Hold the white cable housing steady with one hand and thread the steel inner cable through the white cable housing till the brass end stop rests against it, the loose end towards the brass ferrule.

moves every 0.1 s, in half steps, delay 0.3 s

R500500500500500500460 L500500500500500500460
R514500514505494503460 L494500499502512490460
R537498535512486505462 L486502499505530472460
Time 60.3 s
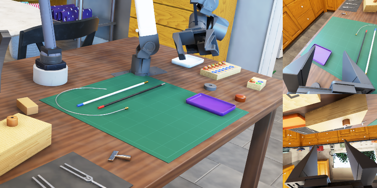C521 R433580432559561447563505577075 L548571532492543410405524520075

R565496569520474512500 L476504499509552448477
R586494600528464518500 L466506500511576426500
R591494622530460524500 L457510502508592410500
R581502635531460531500 L449516504505604402500
R570514644528462537500 L444520505500612396500
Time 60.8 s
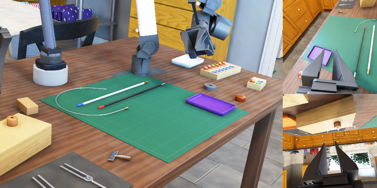C521 R440581438563565458554502584026 L546571531486546412412534532026

R560522650524462542500 L444522508497616393500
R554524656517462543500 L450524508490618391500
R549526657510460544500 L460528508486618389500
R545528655505460543500 L467528507480620392500
R538534653499458543500 L472530507477620394500
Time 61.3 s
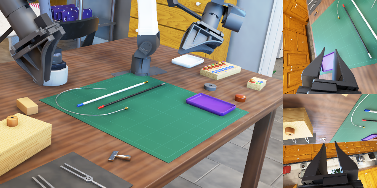C521 R457582465558581493521494598026 L538572529467560427475569568026

R531540653493456542500 L476536509474622400500
R525546656488454541500 L475542510473624405500
R519548651485454538500 L476546509470626408500
R510550640481456534500 L478548508470628411500
R501548617480460529500 L484548508469622416500
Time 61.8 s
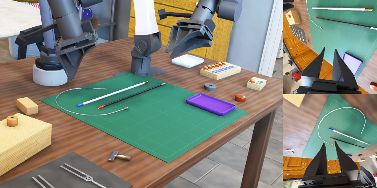C521 R467588496535593510490493599026 L528577529459573445559567545026

R493544592481466524500 L494544505470612423500
R490538566481472518500 L504538502471598433500
R490530545483478514500 L509534498476584442500
R492522525 L513530497479568453500
L513524494484554462500
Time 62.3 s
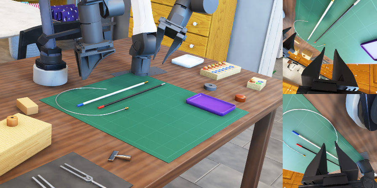C521 R470597522515599509463498593026 L521583530461583460592532477026

L515518496488538473500
L513512494492524481500
hold
hold
R503504500498496501496
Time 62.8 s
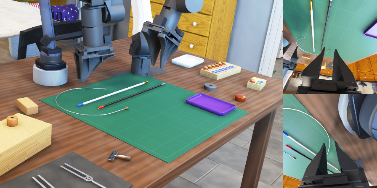C521 R468600527510599505457500590026 L521587530466587464582508443026

R500520497504492505500
R497538497509488508490
R496546495512488508500
R493548495
R497542497
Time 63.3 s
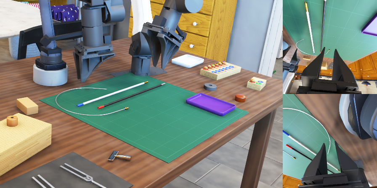C521 R468600527510599505456500590026 L522587530468587464580505441026

R501536502
R501532504503496503500
R497532500
R495532497497498505500
R493530495
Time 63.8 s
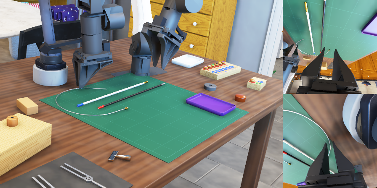C521 R467605526507599509452495588016 L522587530468587464580505441026

R492530494497498505484
hold
hold
hold
hold
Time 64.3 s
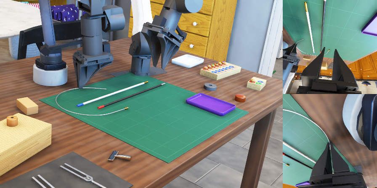C521 R468606526507599510452495587000 L522587530468587464580505441026

hold
R492496484500490503500
R490466472503480500500 L501504502
R485446445503468500500
R477432415502458499500
R476430395503450497500
R472440388503444497500 L498506501
R471454386500440500500 L479506497500500497500
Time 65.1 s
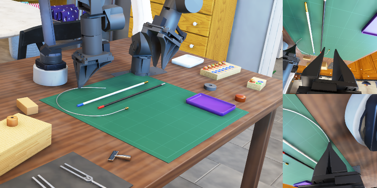C521 R468605525506599511447494585000 L522587530468587464580505441026

R471466386500438500500 L454508489499498498500
R472472388500436500500 L421510480
R475476385502436499500 L400516474
R475480385503434497500 L389526470503488500500
R476482387503434497500 L389538467506482501500
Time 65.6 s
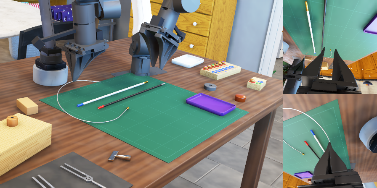C521 R466594505507599513428496569000 L520588529467588464579504439026

R477486397503436497500 L401548465
R477488410503438497500 L415554464
R480492426503446497500 L436556467
R484498440504452499500 L456552469
R495504460503462500500 L473546473494484499500
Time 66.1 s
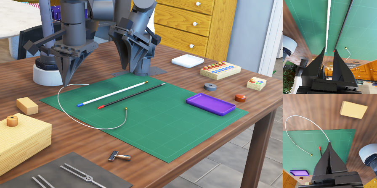C521 R463591484505599515411498545000 L498592527465588469575506434026

R504512476503470500500 L485538479
R505512491504478502500
L497516487
hold
R500510500503494503500
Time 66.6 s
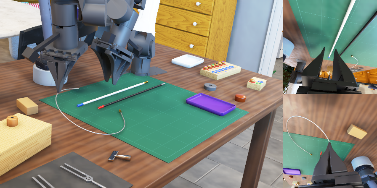C521 R462590472503599516403499525000 L489600524467589468579507439026

hold
hold
L510516500500502503500
L517524496498504504496
L520530496
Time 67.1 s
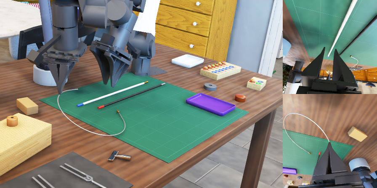C521 R463591472502599517402499518000 L489602522467588465580506441026

L513530497498506504500
L502528496
L496526495
L496524495
L499522498
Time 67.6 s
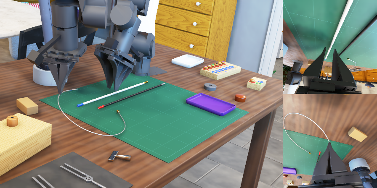C521 R463591472502599517402499517000 L492605522467588465581507441022

L501520502501502502500
L502522506503502500500
L503524510504502499500
L504526515506502498478
hold
hold
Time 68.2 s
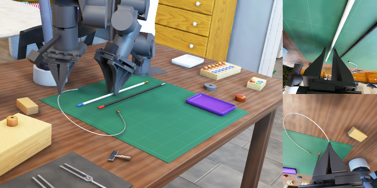C521 R463591472502599517402499517000 L492607522466587465580507440022

hold
hold
hold
L506526526
hold
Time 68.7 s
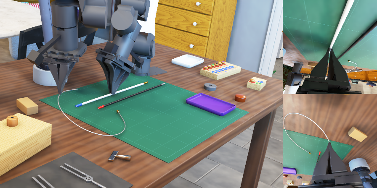C521 R463591472502599517402499517000 L491607521466587464580506440005

hold
L503506513501496504500
L500488503491492510500
L497476500483488517500
L497468500478484521500
L495466497477484522500
L493472498478486521500
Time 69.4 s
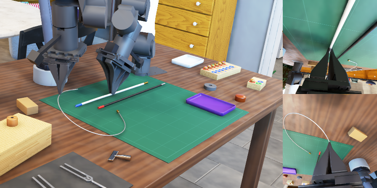C521 R463591472502599517402499517000 L492607521465585461580506441004

L493482501484488516500
L494488502489490515500
hold
hold
hold
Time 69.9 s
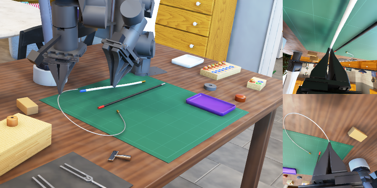C521 R463591472502599517402499517000 L492602521461576448584506446004

hold
R509504505494494499500
R519502510488488495500
R524500514485484492500
R526500512485484492500
hold
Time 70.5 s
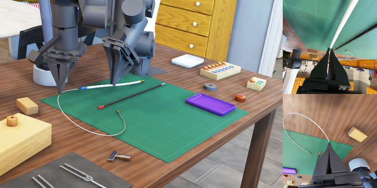C521 R463591472502599517401499517000 L491601521460574446585507448004

hold
hold
hold
R511502501
R512500505497496497500
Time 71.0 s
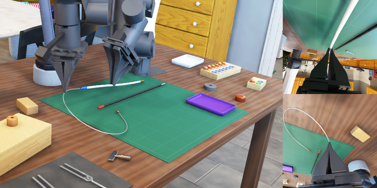C521 R465590474504599512401503510000 L491601521460574446585508448004

R516498507495494494500
R519498510492490494500
R524496514488488492500
R524496514487486490500
R522496511
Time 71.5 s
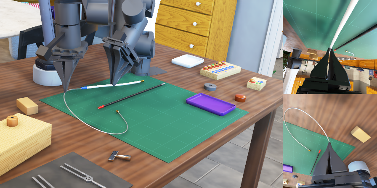C521 R466590475505599510400504509000 L491601521460574446585508448004

hold
hold
hold
hold
R504508515503504497500
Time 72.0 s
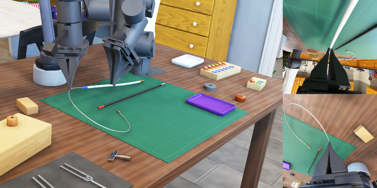C521 R468590477508600506400508502000 L491601521460574446585508448004

R501516530507510496500
R505522543509520495500
R510526549506528495500
R518520553501536494500
R527512551496540493500
R526508544493540495500
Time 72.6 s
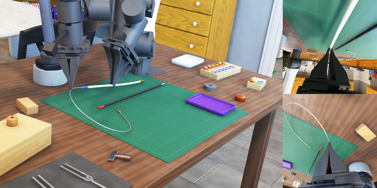C521 R468590479509599507401509505000 L491601521460574446585508448004

R527498532492536494500
R524494519494528492500
R516496510493520495540
R511498504495514497540
R511498501497508497537
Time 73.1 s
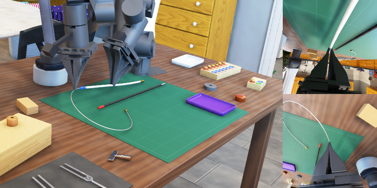C521 R470593488511599504403510521000 L491601521460574446585508448004

R511498501497506497500
hold
hold
hold
R505492496504526505500
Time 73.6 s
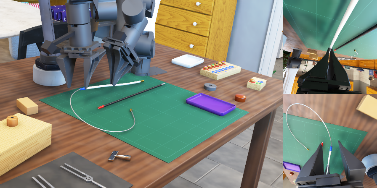C521 R470593489512599501405511528044 L491601521460574446585508448004

R497488487510552512503
R490482475517586520500
R482480463521616529500
R477482454524636535500
R477486454523646541500
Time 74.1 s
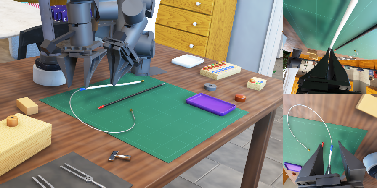C521 R471592488512599501407511535047 L491601521460574446585508448004

R479494455523652543500
R483502457523654546500
R488512461521654547500
R495522465521654547500
R504532471520654549500
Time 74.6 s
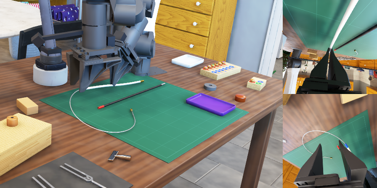C521 R471589479503600508446495584047 L491601521460574446585508448004

R512538480518652547500
R514544489518644547500
R510546497517634546500
R510544502515616543500
R506542508513598538500
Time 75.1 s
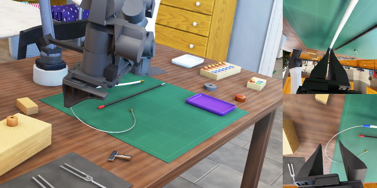C521 R470594468490597524541482589047 L491601521460574446585508448004

R508536509513576531500
R512528508511558522500
R511520507507540515500 L497500497
hold
hold
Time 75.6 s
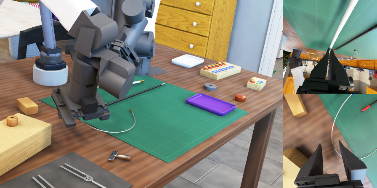C521 R470600466488592537588492548047 L491601521460574446585508448004

hold
R501508507494508502483
R500504510487506500460
R499502511484506500464
hold
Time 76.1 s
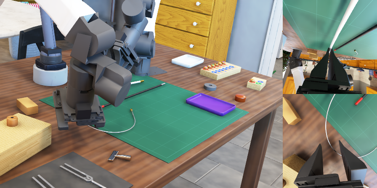C521 R472601466490591541595497530047 L491601521460574446585508448004

hold
R506492498491506495500
R497492503496520495500
R486486511499540496500
R476480525499562498500
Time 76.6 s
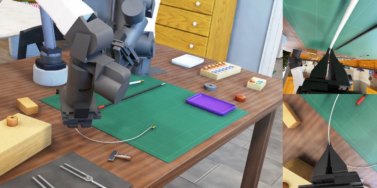C521 R471602468489592538596500528000 L491601521460574446585508448004

R478472539497578497500
R492470556496584498500
R508472572492582499500
R528476581490574500500
R540478586490564503500
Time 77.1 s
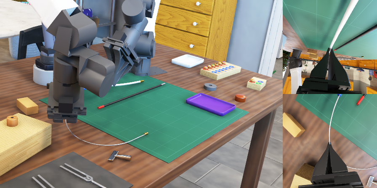C521 R466601471495593537600502509000 L491601521460574446585508448004

R548482577490558503500
R553488560488552505500
R546494540490542503500
R539496522491532502540
R530494509
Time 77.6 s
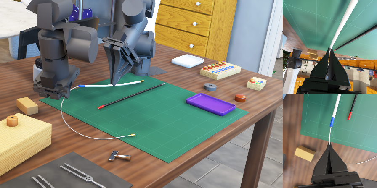C521 R467596486507595532597501474000 L491601521460574446585508448004

R527492501497516497500
R523492499
hold
hold
hold
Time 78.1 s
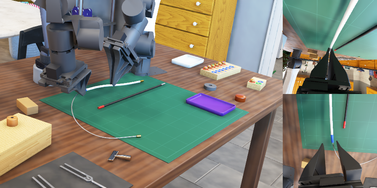C521 R471596492508596527591504459035 L491601521460574446585508448004

R514492498
hold
R512492495499498496503
R505494481502484496500
R498496460505464496500
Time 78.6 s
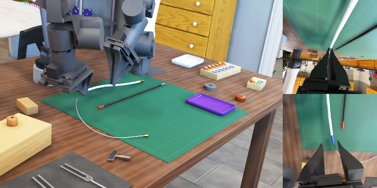C521 R472596492509596527590504456040 L491601521460574446585508448004

R496504433506440498500
R494516411506420498500
R496530402505402496500
R499536405505392496500
R502538415505394496500
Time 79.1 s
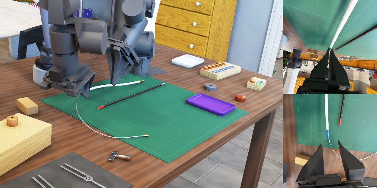C521 R473597485507596528594503467043 L491601521460574446585508448004

R505536428505402496500
R501528448503420497500
R496518467503438500460
R489508481501458502460
R487504490503474503460
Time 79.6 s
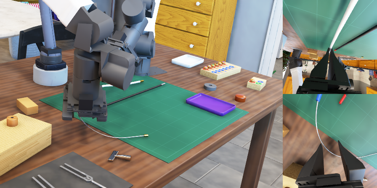C521 R478603469495595529598500518043 L491601521460574446585508448004

hold
hold
hold
R497504497500500503500
R491498502501518502500
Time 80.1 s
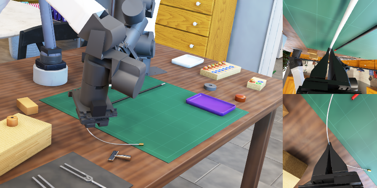C521 R478604466490595529593498538000 L491601521460574446585508448004

R483492511503538500500
R472486526503562500500
R469472541502578499500
R486462558499580496500
R503462576498578494500
R520468587497570497500
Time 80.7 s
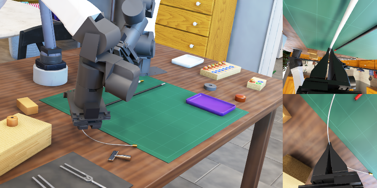C521 R473605467489595531596501529000 L491601521460574446585508448004

R528474596500560500500
R534480588498552501500
R534486573498546501500
R529490551496538501500
R523494531497530500540
